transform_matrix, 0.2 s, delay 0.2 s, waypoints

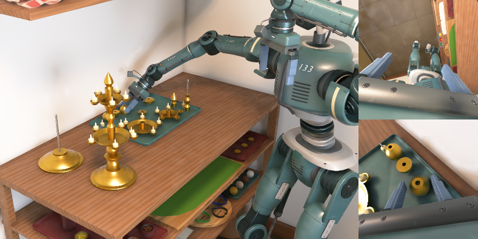R 469 -685 29, 71 1 -70, 1 -100 -1, 55. L 316 156 468, 0 0 -100, 0 -100 0, 110. Base. Camera 1093 1114 921, -40 -80 -45, -90 44 2
right matrix: 0.703 0.008 0.712 0.469 0.002 -1.000 0.009 -0.685 0.712 -0.005 -0.703 0.029; gripper: 0.055
left matrix: 1.000 0.001 0.001 0.316 0.001 -1.000 0.000 0.156 0.001 0.000 -1.000 0.468; gripper: 0.110
base: 0.000 0.000 0.000

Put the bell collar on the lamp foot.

right matrix: 0.709 -0.001 0.705 0.469 -0.003 -1.000 0.002 -0.685 0.705 -0.004 -0.709 0.024; gripper: 0.032
left matrix: 1.000 0.002 0.001 0.316 0.002 -1.000 0.000 0.156 0.001 0.000 -1.000 0.468
base: 0.000 0.000 0.001
